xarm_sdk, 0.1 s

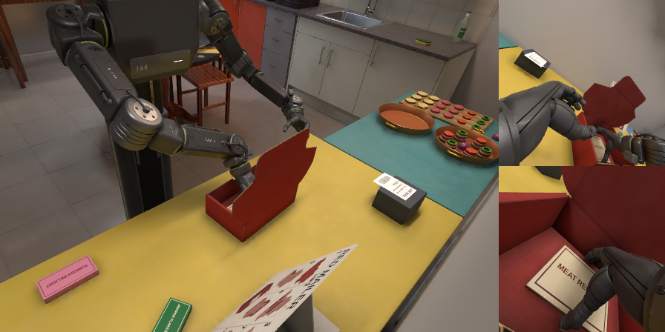R 485 87 12, 3 0 -100, 99 11 3, 81, tips 11 -18 98, 18 98 99, 3 98 100, -11 99 97, -23 93 82. L 405 315 159, 24 -97 -7, -97 -24 1, 39, tips 12 -13 105, 18 -65 105, 4 -66 106, -10 -66 102, -23 -68 92. Base. Camera 979 -444 718, -56 56 -61, 66 75 8
right.set_servo_cartesian([484.9, 87.2, 11.6, 178.1, 0.1, 96.1])
right.set_gripper_position(850)
right.move_thumb(11.2, -18.4, 98.5)
right.move_index(17.7, 97.8, 98.9)
right.move_middle(3.5, 98.4, 100.1)
right.move_ring(-10.8, 98.7, 97.2)
right.move_little(-22.6, 93.1, 81.9)
left.set_servo_cartesian([405.4, 314.5, 159.1, 174.2, -85.9, -70.2])
left.set_gripper_position(416)
left.move_thumb(12.2, -13.4, 104.8)
left.move_index(17.8, -65.1, 105.2)
left.move_middle(3.5, -65.8, 105.5)
left.move_ring(-10.4, -66.0, 102.3)
left.move_little(-23.4, -67.8, 91.6)
base.move(0.0, 0.0, 0.0)

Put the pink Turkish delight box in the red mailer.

right.set_servo_cartesian([485.1, 87.4, 16.4, 178.1, 0.1, 96.1])
right.move_thumb(13.2, -19.7, 98.7)
right.move_index(17.6, 97.6, 99.4)
right.move_middle(3.5, 99.0, 99.9)
right.move_ring(-10.7, 98.6, 97.0)
right.move_little(-23.5, 95.7, 79.8)
left.set_servo_cartesian([405.5, 314.5, 159.1, 175.6, -85.9, -71.6])
left.set_gripper_position(417)
left.move_thumb(12.3, -13.2, 104.8)
left.move_index(17.8, -65.3, 105.2)
left.move_middle(3.6, -65.5, 105.9)
left.move_ring(-10.4, -66.2, 102.3)
left.move_little(-23.4, -68.0, 91.5)
